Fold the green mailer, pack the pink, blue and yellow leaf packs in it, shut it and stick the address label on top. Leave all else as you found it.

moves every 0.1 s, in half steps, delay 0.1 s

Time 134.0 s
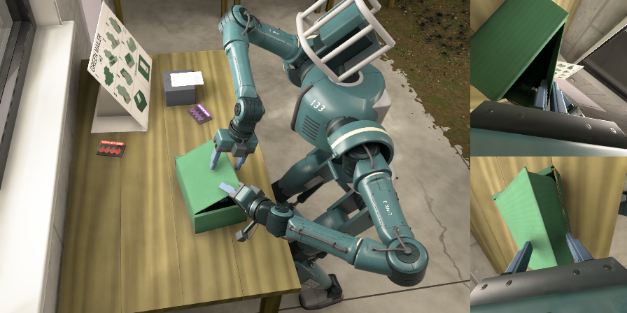C546 R499746476475597494594525523068e505675551 L497746457436528572455411494012e597718382

R516502503505500474500 L508498492
R512506504503500482500 L517496481
R510512504504500488500 L535488461
R510518504e496510496 L548480442e585496519
R510526502502500494500 L556468430
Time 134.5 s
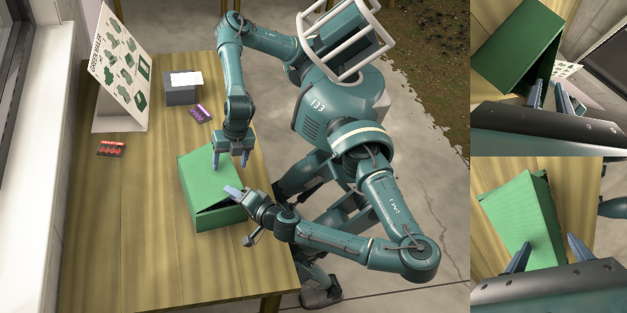C546 R502747476492600498597508524073e502680551 L503745451436528572455411495026e603717383

R508530502502500492500 L552456428
R506530502 L532446435
R506530502502500494500 L510442446
R504528502 L497450462
R502526500 L493462476
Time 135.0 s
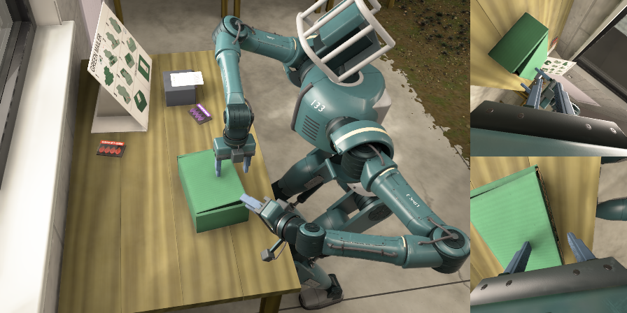C546 R503754477497600499597504524073e500683550 L512732434436528572455411495025e621716389

R502520500 L496478490
R500516500
R500512500500500500500
hold
hold
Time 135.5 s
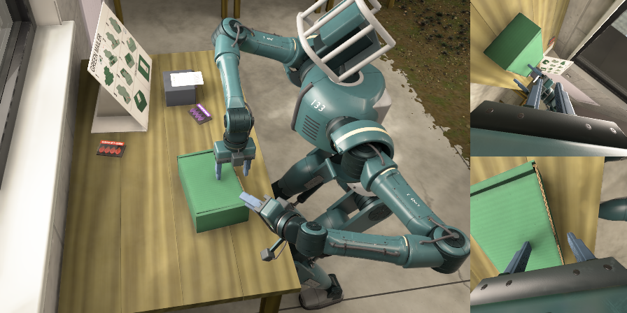C546 R504757477495600499597505523072e499685550 L511728432436528572455411495025e620716389

hold
hold
hold
L496502498
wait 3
R500510502 L498500500
R496510504 L496500504 B498502500
R492510510 L492500508 B497505500
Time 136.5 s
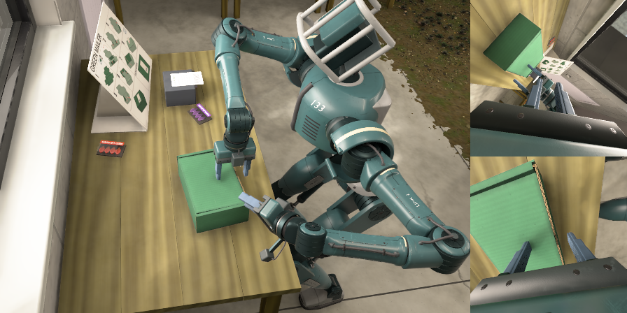C546 R504757477495600499597505523072e500685550 L511728432436528572455411495025e620716389

R490510514 L488500512 B496507500
R487510516 L484502515 B495509500
R483510521 L483502519 B494510500
R481510523 L483500521 B493512500
R481510525 L481500523 B492513500
